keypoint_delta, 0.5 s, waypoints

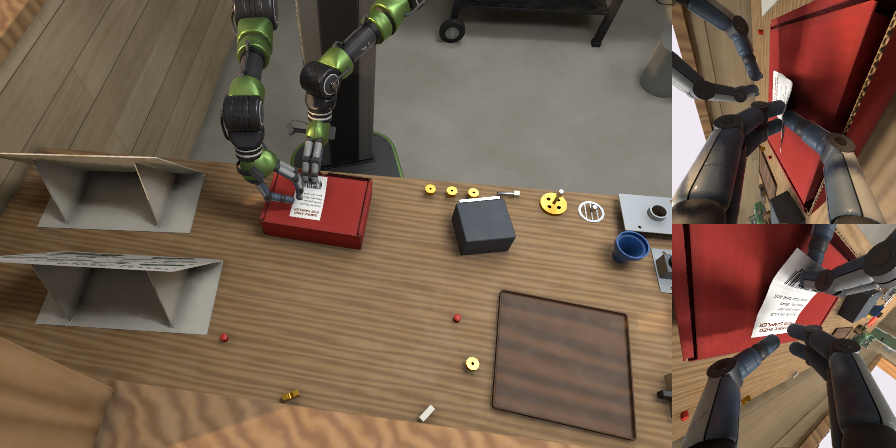R -143 928 629, 61 76 -21, 79 -55 29, 9, tips 0 -13 145, 12 12 147, -12 13 147. L -104 949 694, -17 46 -87, 9 89 45, 0, tips 0 7 144, 12 -7 146, -12 -6 146. Base. Camera 1057, -4 86 51, 100 4 0

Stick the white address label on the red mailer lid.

R532519509497501499505497502t500499501i500500500m500500500 L500501499501512508499505502t500494497i500506497m500506497 B500500500
